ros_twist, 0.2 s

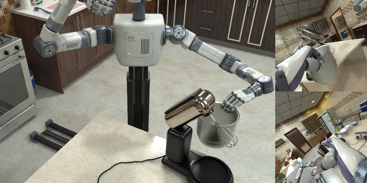R 375 -122 633, 7 96 -28, 99 -3 15, 96, tips 15 -12 123, 21 106 124, 4 106 125, -13 107 122, -28 104 102. L 556 417 187, 15 -59 -79, -47 66 -58, 0, tips 18 -52 120, 20 -67 125, 3 -59 124, -12 -58 121, -27 -68 109. Base. Camera 1720 -14 1082, -82 0 -57, 0 100 0

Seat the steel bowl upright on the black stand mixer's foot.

right_twist: {linear: {x: 0.000, y: 0.000, z: 0.000}, angular: {x: 0.00, y: 0.00, z: 0.00}}
right_gripper: {position: 0.096}
right_thumb: {thumb_x: 0.000, thumb_y: 0.000, thumb_z: 0.000}
right_index: {index_x: 0.000, index_y: 0.000, index_z: 0.000}
right_middle: {middle_x: 0.000, middle_y: 0.000, middle_z: 0.000}
right_ring: {ring_x: 0.000, ring_y: 0.000, ring_z: 0.000}
right_little: {little_x: 0.000, little_y: 0.000, little_z: 0.000}
left_twist: {linear: {x: 0.032, y: 0.007, z: 0.002}, angular: {x: -0.01, y: 0.00, z: 0.06}}
left_gripper: {position: 0.000}
left_thumb: {thumb_x: 0.000, thumb_y: 0.000, thumb_z: 0.000}
left_index: {index_x: 0.000, index_y: 0.000, index_z: 0.000}
left_middle: {middle_x: 0.000, middle_y: 0.000, middle_z: 0.000}
left_ring: {ring_x: 0.000, ring_y: 0.000, ring_z: 0.000}
left_little: {little_x: 0.000, little_y: 0.000, little_z: 0.000}
cmd_vel: {linear: {x: 0.000, y: 0.000}, angular: {z: 0.00}}
